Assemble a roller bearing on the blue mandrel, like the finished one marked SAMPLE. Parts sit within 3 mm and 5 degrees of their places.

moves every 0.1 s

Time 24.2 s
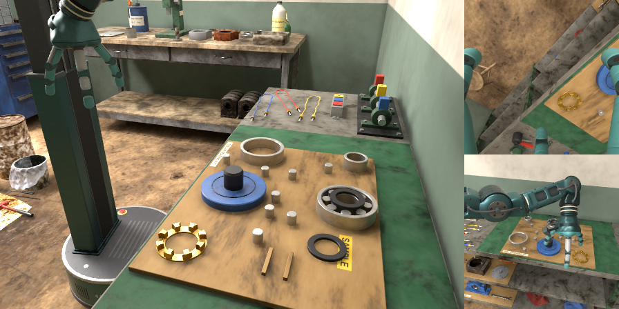C528 R422557433500600500599500487148t500416653i573542653m427542653e418502493

hold
R501501501500498500500t500506500i495497500m505497500
R503503503500495500500t500512500i490494500m510494500
R506507505501491501500t500511500i490494500m510494500
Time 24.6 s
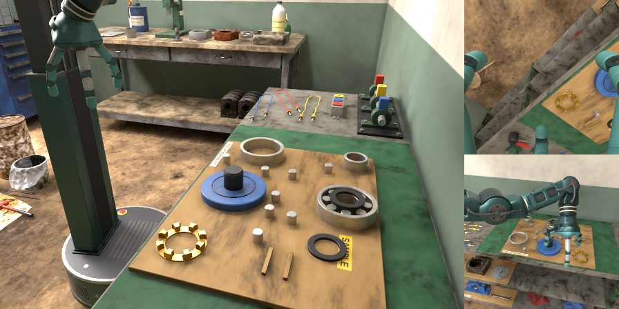C528 R423558434500600500600500492134t500425653i565538653m435538653e418504494

R509510507501487501500t500509500i491495500m509495500
R511511509501484501500t500506500i491495500m509495500
R512512512501482501500t500505500i491495500m509495500
R511511515501481500500t500505500i491495500m509495500
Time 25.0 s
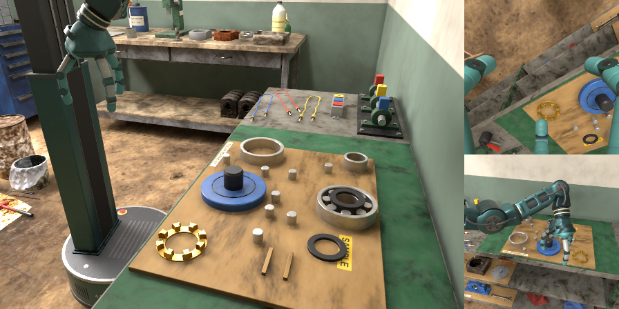C528 R428563438498600502598502517112t500433653i555532653m445532653e420515499

R511510518502481500500t500507500i491495500m509495500
R511509521501482500500t500508500i497498500m503498500
R511509523501481500500t500508500i496498500m504498500
R510508525501481500500t500502500i499500500m501500500
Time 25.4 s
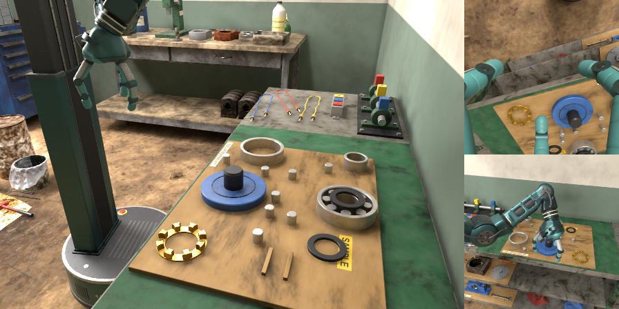C528 R433567448498600503590501545097t500442653i549528653m451528653e421529508

R510507527501481500500t500502500i490494499m510494499
R509506529501482500500t500499500i499499500m501499500
R509506530501482500500t500504500
R509505532501481499500
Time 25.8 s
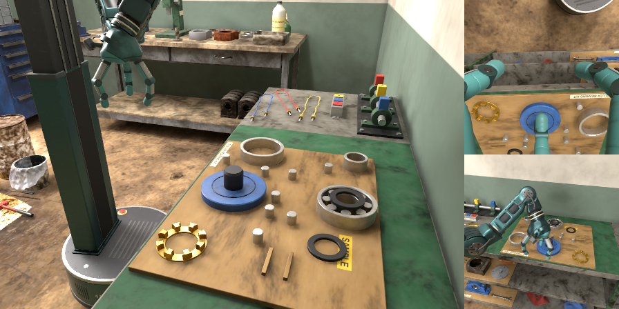C528 R437569460497600503574500568092t500443653i546527653m454527653e421540519

R509504533501481499500
R509504534501481499500
R509504535501481499500
R509504536501482499500
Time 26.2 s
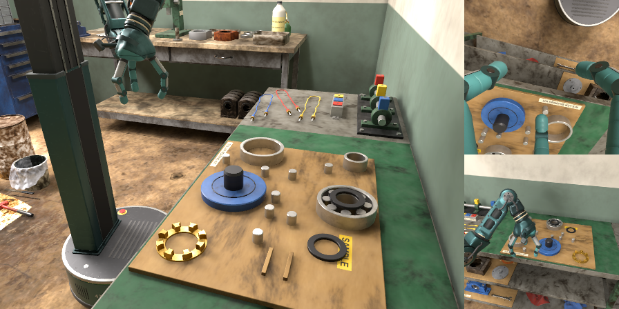C528 R441571475497600503551499586092t500445653i547527653m453527653e419549531

R509503536500482500500
R508503536500481500500
R508503537501481499500
R508502538501481499500
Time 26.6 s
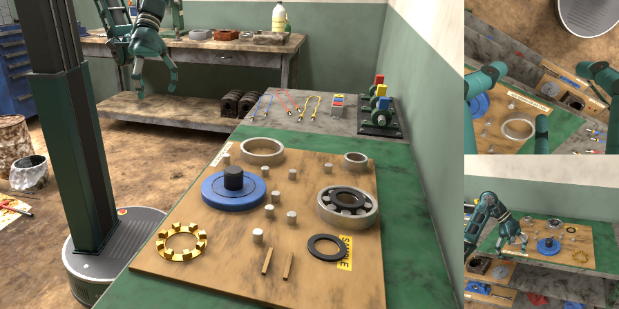C528 R445572491497600502525499597092t500445653i547527653m453527653e416556542

R508502539501481499500
R508502539501482499500
R508502539501482500500
R508502539501481500500
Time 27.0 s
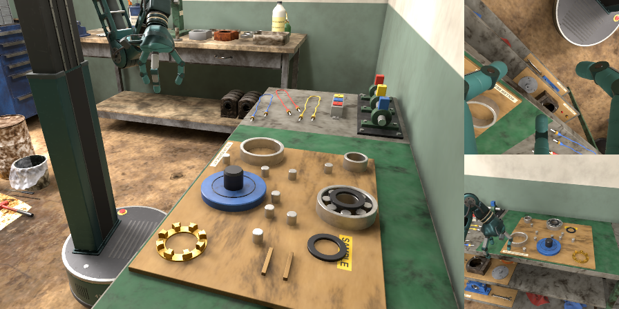C528 R448573508497600502497498600092t500445653i547527653m453527653e412560553

R508502539501481499500
R508501539500481499500
R508501540500482499500
R508501540501482499500
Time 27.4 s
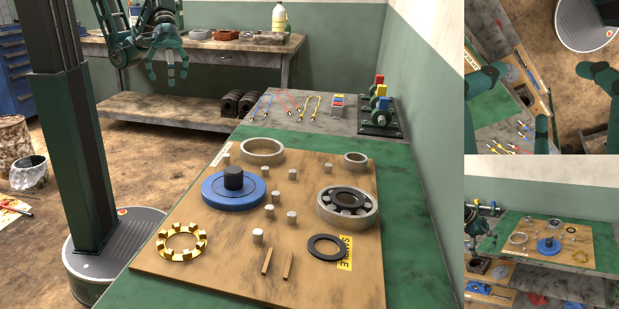C528 R452573526498600501469499595092t500445653i547527653m453527653e408563562

R507501540501481500500
R507500540501481500500
R508500540501481499500
R507500540501481499500
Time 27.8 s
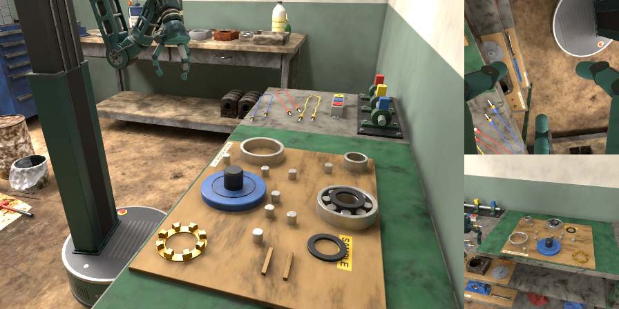C528 R455573543498600500443499582092t500445653i547527653m453527653e404564567

R507499541501482499500
R506499541501482500500
R506499541501481500500
R506499541501481499500
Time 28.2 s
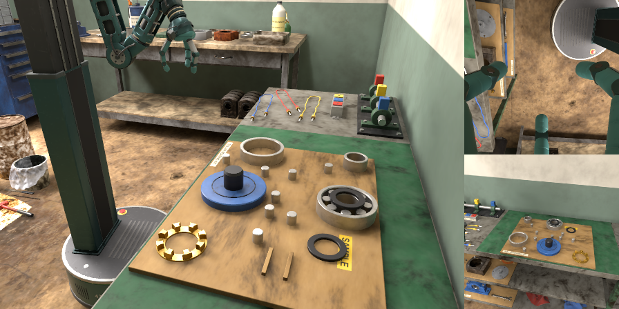C528 R458573561499600500423499563092t500445653i547527653m453527653e402565571

R506499541501481499500
R506498540500481499500
R505498540500482500500
R505498538501483500500
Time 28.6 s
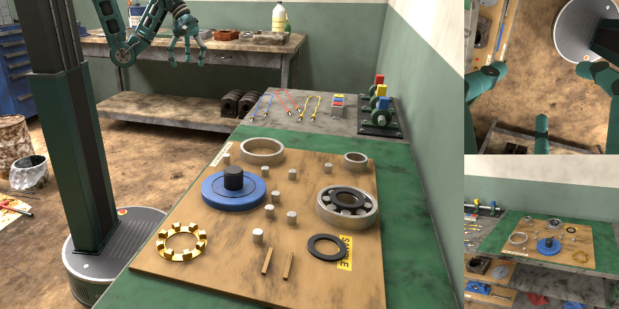C528 R460572579499600499408500539092t500446653i547527653m453527653e403565574

R504498534501484499500
R503498527501487499500
R502499519501492500500
R501499510501496500500
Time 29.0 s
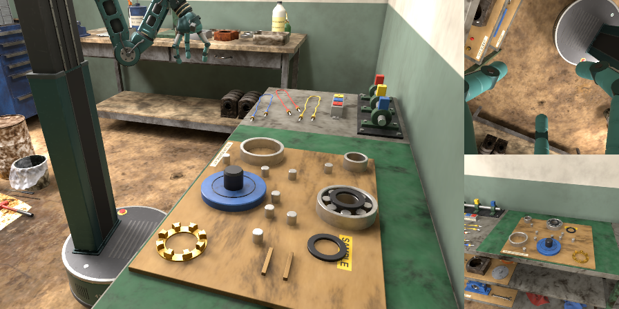C528 R462572589500600500403500524092t500445653i547527653m453527653e405564577

hold
R500500500
R500501500500500500500
hold
R500500500
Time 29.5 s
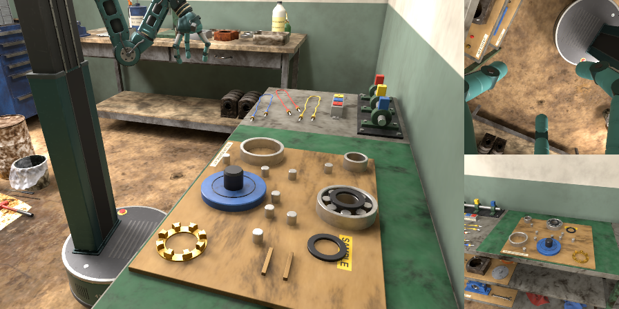C528 R462572590500600500403500523092t500445653i547527653m453527653e405564577

B501500498
B504500491
B509500482
B514500473
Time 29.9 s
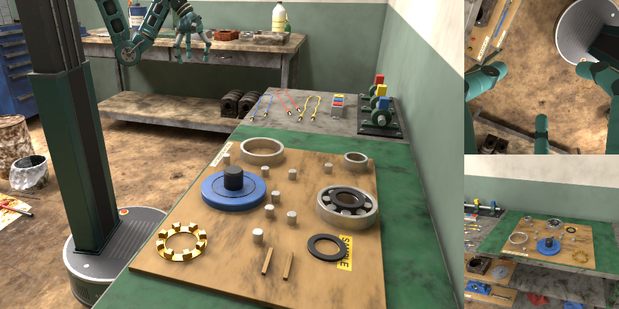C528 R464572587501600500403501525092t500445653i547527653m453527653e407564576

B519499464
R502501498 B523499456
B526499450
B529498443
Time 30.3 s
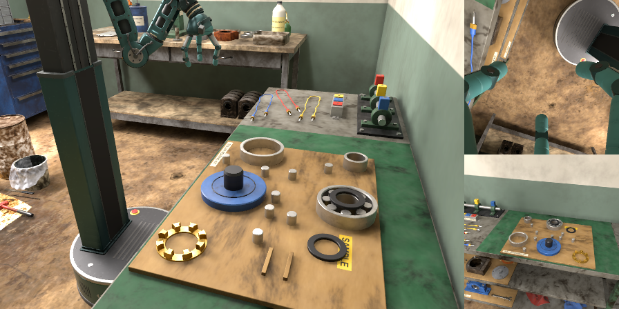C528 R474572573500600500407500537092t500445653i547527653m453527653e416564570

B532498436
B535498432
R501500499 B538497428
B540497423
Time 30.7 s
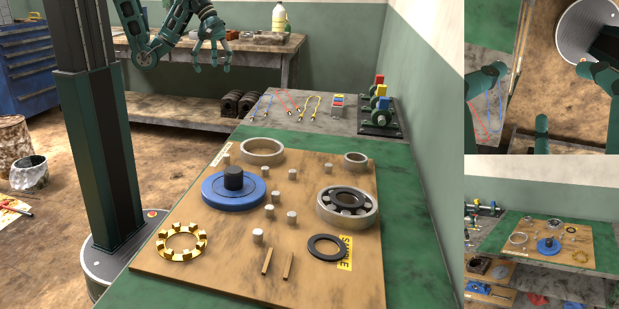C528 R486572548500600500417500556092t500445653i547527653m453527653e429564557

B541497421
B542497420
B542497419
B542497419
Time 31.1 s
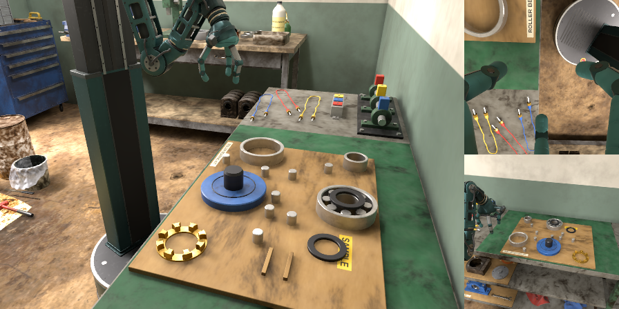C528 R495572516500600500433500574092t500445653i547527653m453527653e441564539

B541497419
R499500499 B540497422
B538497426
B536497430
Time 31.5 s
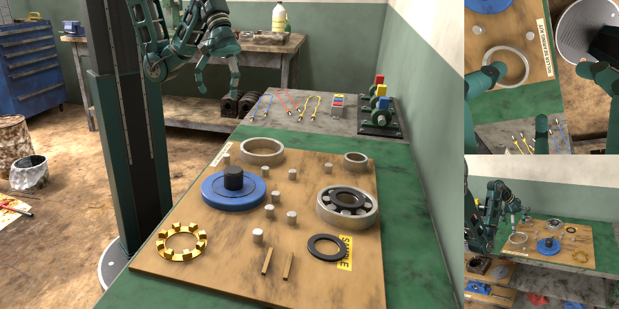C528 R494572484500600500452500588092t500445653i547527653m453527653e447564519

B534497435
B531498442
B528498449
R500499501 B523498455
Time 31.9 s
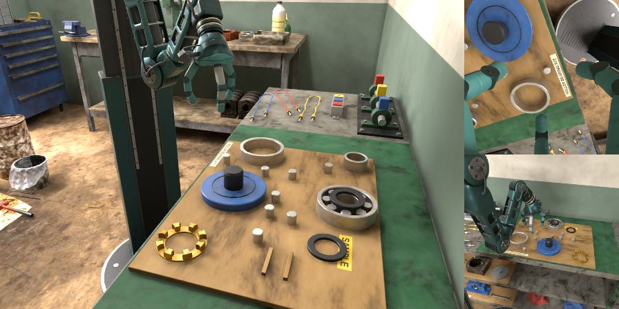C528 R489572459500600500469500595092t500445653i547527653m453527653e449564502

B519498462
R500499502 B515499472
B511499480
B507499487
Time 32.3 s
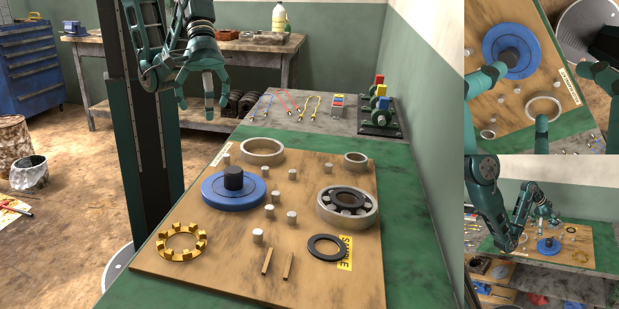C528 R485572447500600500478500598092t500445653i547527653m453527653e449564494

R501500501
hold
hold
hold
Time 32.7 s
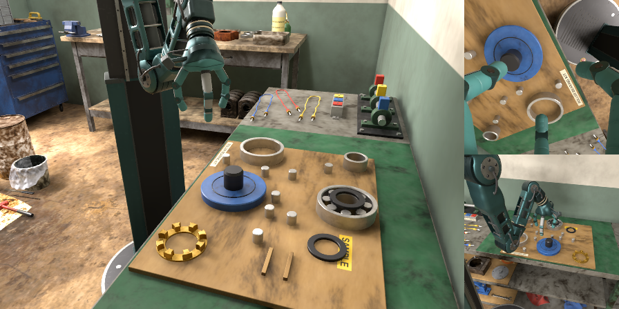C528 R485572447500600500479500598092t500445653i547527653m453527653e449564493

hold
hold
hold
hold
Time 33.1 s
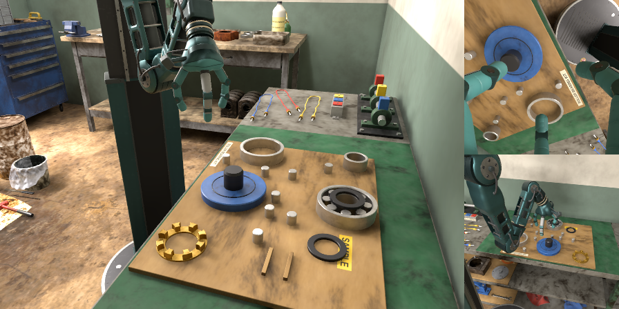C528 R484572446500600500479500598092t500445653i547527653m453527653e449564493

hold
R508500502500497500500
R517501504500494500500
R529501506500491500500
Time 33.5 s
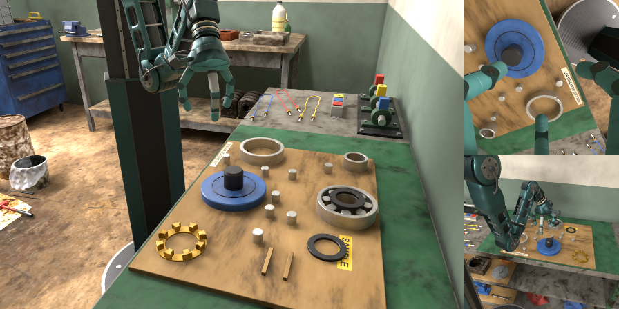C528 R489572448500600500473500596092t500445653i547527653m453527653e450564493

R539501507500489500500
R546502509500487500500
R550503510500486500500
R552504511500487499500
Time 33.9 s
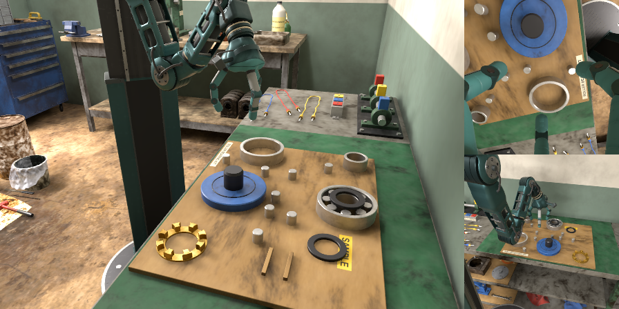C528 R510573451499600500455500589092t500445653i547527653m453527653e459562491

R551504511500488499500
R551503511500489499500
R552504510500490499500
R552505510500491499500
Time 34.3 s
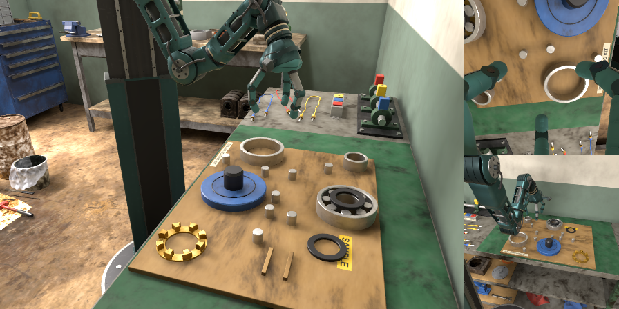C528 R532575456499600500441500581092t500445653i547527653m453527653e471557490

R551505510500492499500
R551505510500493499500
R551505510500493499500
R552505510500494499500
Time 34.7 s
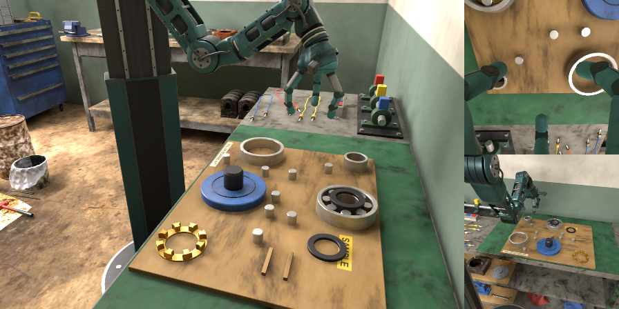C528 R554577460499600500433500574092t500446653i547527653m453527653e484550490

R552506510500494499500
R552506510500494499500
R550507510500495499500
R546506508500496499500
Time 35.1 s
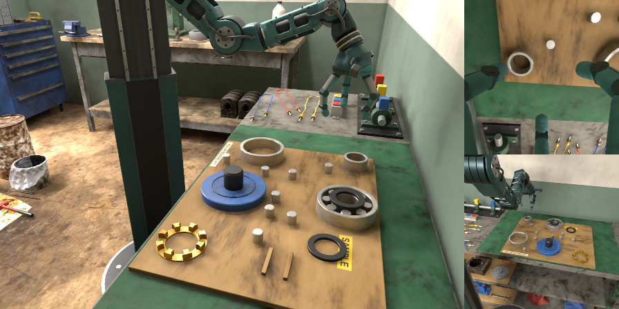C528 R576580465498600500427499568092t500446653i547527653m453527653e499537490

R540505507500497498500
R528504505500498498500
R517503503
R509501500500499499500
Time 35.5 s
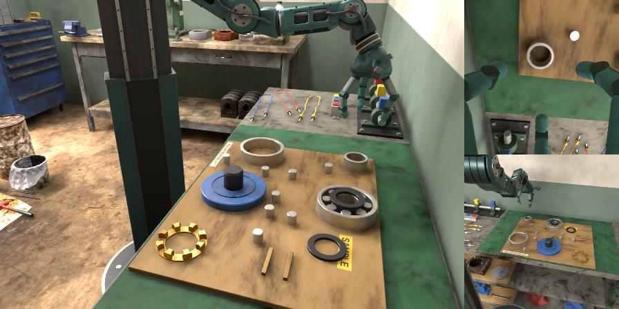C528 R588582467499600500425500566092t500446653i547527653m453527653e509524491

hold
R500500499
hold
hold
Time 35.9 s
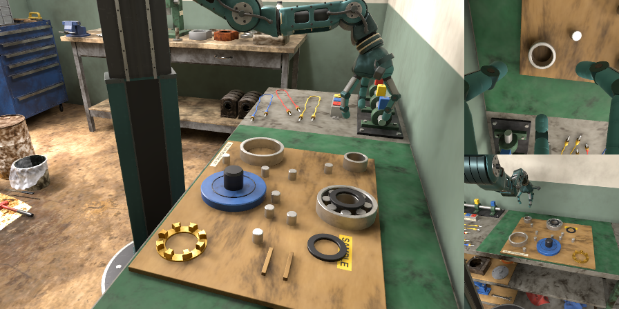C528 R588582467500600500424500565092t500446653i547527653m453527653e510523491

R500504500e500504500
R500511500e500511500
R499518500e500518500
R500523500e500520500
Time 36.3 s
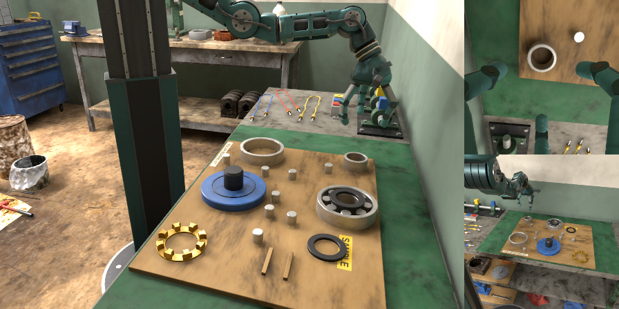C528 R588588467500600500424500565092t500446653i547527653m453527653e510527491

R500525499e500520500
R500522500e500520500
R500519500e500520500
R500520500e500520500
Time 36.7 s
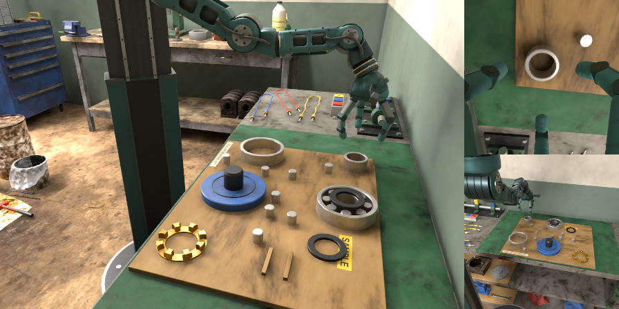C528 R588598467500600500424500565092t500446653i547527653m453527653e510536491

R500519500e500520500
R500519500e500520500
R500520500e500520500
R500520500e500520500
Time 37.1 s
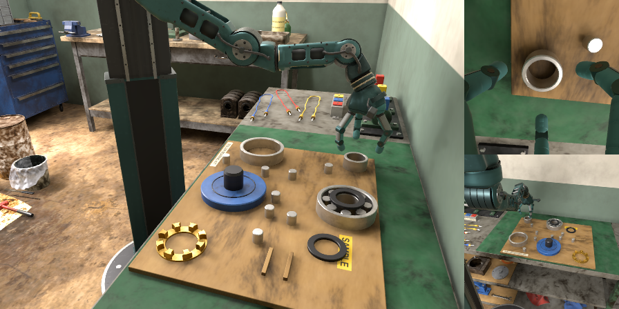C528 R588606467500600500424500565092t500446653i547527653m453527653e510545491

R500516500e500520500
R500509500e500517500
hold
hold
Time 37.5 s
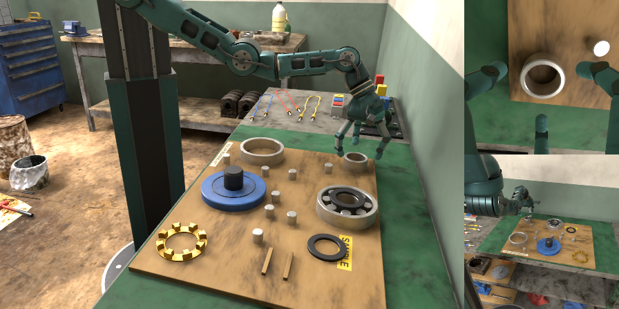C528 R588610467500600500424500565092t500446653i547527653m453527653e510552491

hold
hold
hold
R498506500t500504500i496498500m504498500
R497511500
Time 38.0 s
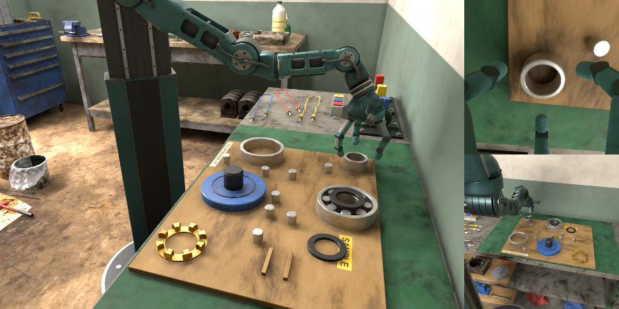C528 R588611467500600500424500565091t500446653i547527653m453527653e509552491

R498515500t500504500i496498500m504498500
R500515500t500505500i496498500m504498500
R500512500t500505500i496498500m504498500
R500508500t500505500i496497500m504497500
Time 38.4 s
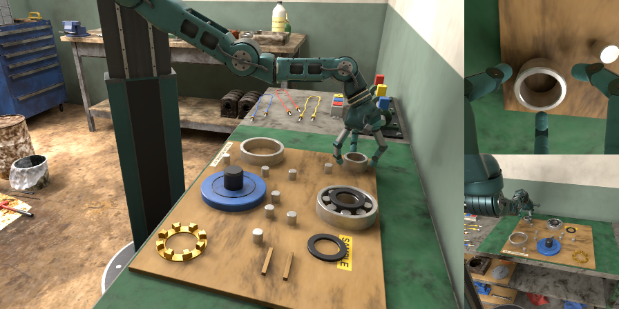C528 R587617467500600500424500565079t500452653i542524653m458524653e509552491

Rt500505500i495497500m505497500
Rt500506500i495497500m505497500
Rt500506500i495497500m505497500
Rt500506500i495497500m505497500
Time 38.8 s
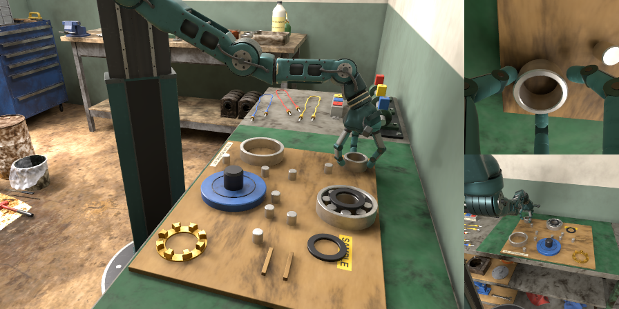C528 R587618467500600500424500565067t500459653i536521653m464521653e509552491

Rt500506500i495497500m505497500
Rt500501499i495497499m505497499
Ri498499499m501500499
Rt500511497i488493496m512493496
Rt500522494i478487491m523486491
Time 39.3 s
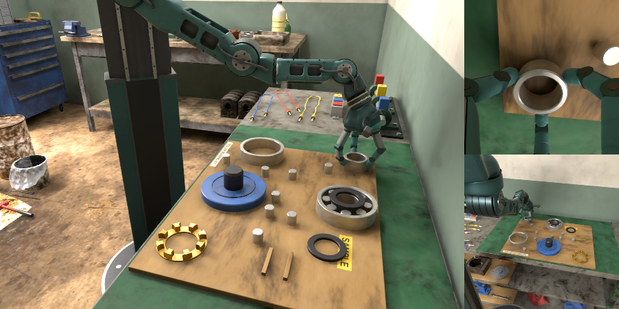C528 R587618467500600500424500565060t500461652i532518652m466519652e509552491

Rt500528490i469482485m532481485
hold
Ri470483486
Rm531482486
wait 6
R500497500
R500491500e501491500
R500482500e501481500
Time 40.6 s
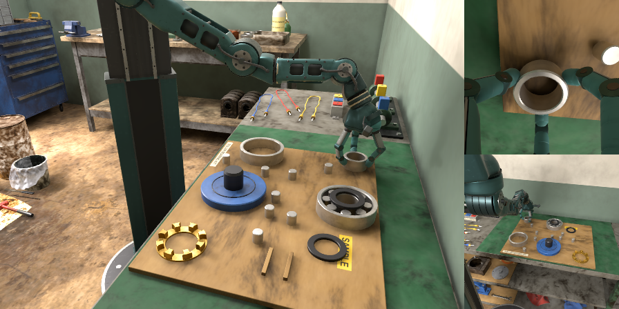C528 R587617467500600500424500565058t500463652i531518652m467519652e509551491

R500474500e501476500
R499470500e500478500
R499470500e499479500
R500475500e500478500
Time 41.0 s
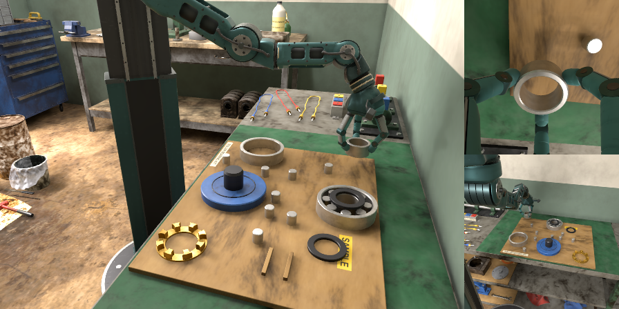C528 R587605467500600500424500565058t500463652i531518652m467519652e509541491

R500477500e501478500
R500478500e500479500
R500482500e501478500
R499490500e501483500
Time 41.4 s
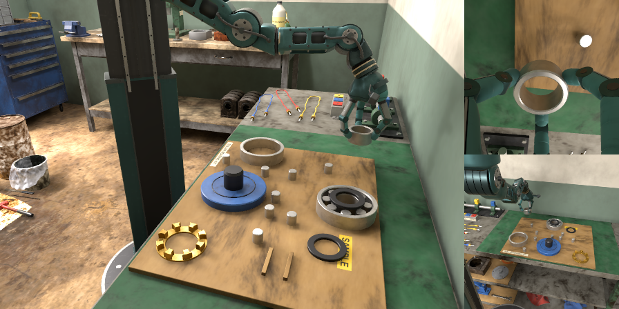C528 R587596467500600500424500565058t500463652i531518652m467519652e509531491

hold
hold
hold
hold
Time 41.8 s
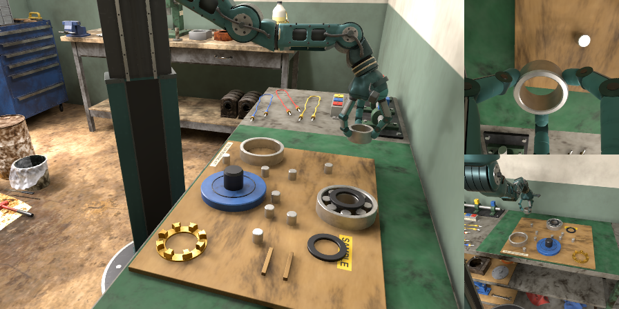C528 R587596467500600500424500565058t500463652i531518652m467519652e509530491

R492498497500503500500
R482498494500505500500
R471498489500508500500
R462497486500510500500
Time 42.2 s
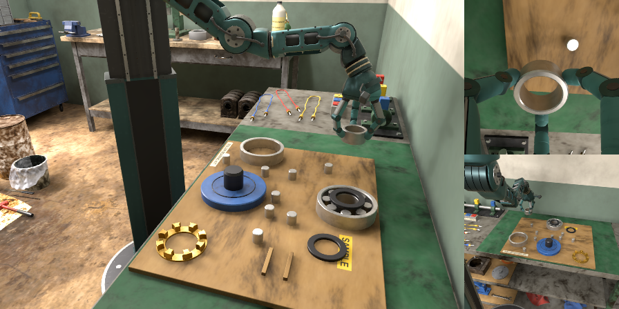C528 R581596464500600500429500571058t500463652i531518652m467519652e503539490

R455498483500513500500
R451498482500514500500t500526491m531481486
R450499481500515500500m531481486
R449499480500516501500m530481486
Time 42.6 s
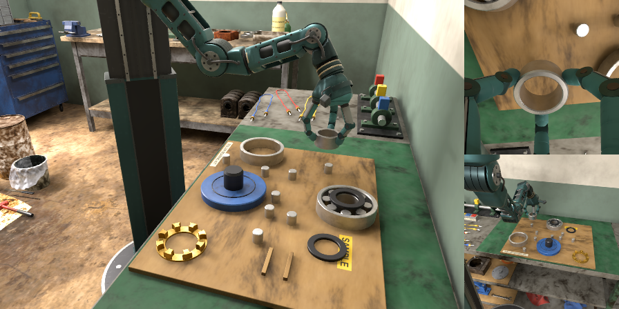C528 R560595457501600500445500584058t500463652i531518652m467519652e488553489

R449500481500517501500m530481486
R450500481500517500500m530481486
R450501481500517500500m530481486
R450501480500518501500m530481486
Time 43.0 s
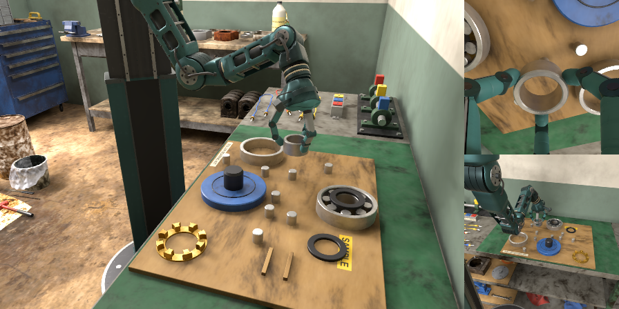C528 R538596449501600500468500595058t500463652i531518652m467519652e475562489

R451502481500518501500m530481486
R453502482500519501500m530481486
R454503483500519501500m530481486
R457503483500518501500m530481486
